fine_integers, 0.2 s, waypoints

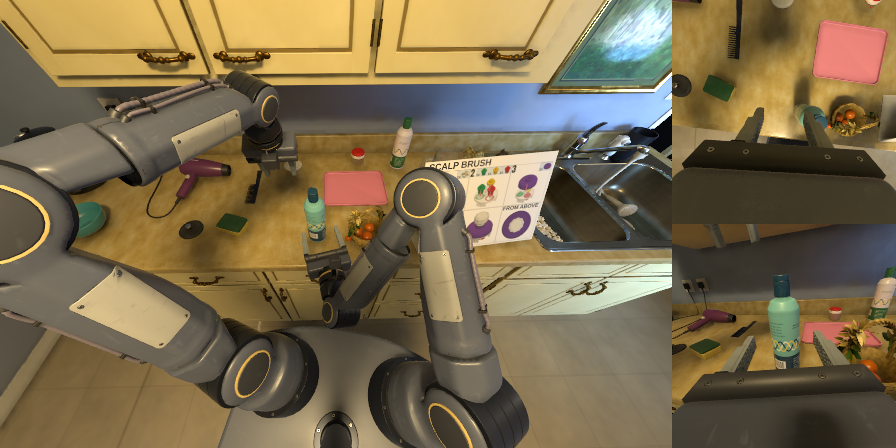R 396 120 1055, 91 41 -2, 41 -91 1, 83. L 475 235 1204, 33 8 -94, 24 -97 0, 56. Base. Head 10 53. Camera 45 14 1585, 59 10 -80, 17 -99 0
39637,11968,105496,-20096,-4479,-19791,8306,47521,23518,120399,-30327,-3751,-5366,5647,0,0,0,1726,9228

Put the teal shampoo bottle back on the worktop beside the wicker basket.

38867,11639,105920,-20082,-4442,-19822,8306,47547,23536,120382,-30317,-3748,-5370,5647,-7,19,0,1737,9223
